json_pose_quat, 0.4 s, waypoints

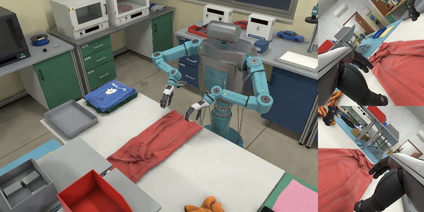R 575 -102 138, 36 9 -93, 90 24 37, 70, tips 15 4 124, 21 90 125, 4 89 125. L 575 117 139, 37 -10 -93, -89 24 -38, 70, tips 15 -5 124, 21 -89 125, 4 -89 125. Base. Camera 1605 883 1204, -56 -57 -60, -69 72 -4
{"right": {"position": [0.575, -0.102, 0.138], "rotation": [0.117, 0.599, 0.777, 0.151], "gripper": 0.070, "thumb": [0.015, 0.004, 0.124], "index": [0.021, 0.090, 0.125], "middle": [0.004, 0.089, 0.125]}, "left": {"position": [0.575, 0.117, 0.139], "rotation": [0.118, -0.597, 0.779, -0.153], "gripper": 0.070, "thumb": [0.015, -0.005, 0.124], "index": [0.021, -0.089, 0.125], "middle": [0.004, -0.089, 0.125]}, "base": [0.000, 0.000, 0.000]}

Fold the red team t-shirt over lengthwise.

{"right": {"position": [0.576, -0.103, 0.137], "rotation": [0.116, 0.600, 0.777, 0.150], "middle": [0.004, 0.090, 0.125]}, "left": {"position": [0.577, 0.116, 0.139], "rotation": [0.118, -0.597, 0.779, -0.152], "thumb": [0.015, -0.004, 0.124], "middle": [0.004, -0.090, 0.125]}, "base": [-0.039, 0.000, 0.002]}
